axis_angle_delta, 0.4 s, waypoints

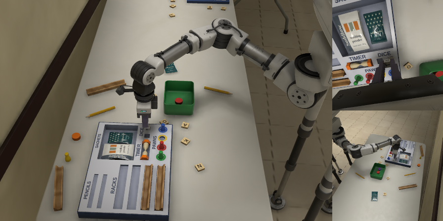R 798 48 79, 0 0 -100, 3 -100 0, 17. Base. Camera 692 1018 1056, 2 -73 -69, -100 -4 1

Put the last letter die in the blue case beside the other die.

position: -0.6 2.8 -1.6; rotation: -0.01 0.00 -1.00 2.4; gripper: 0.0
base: 0.0 0.0 0.0
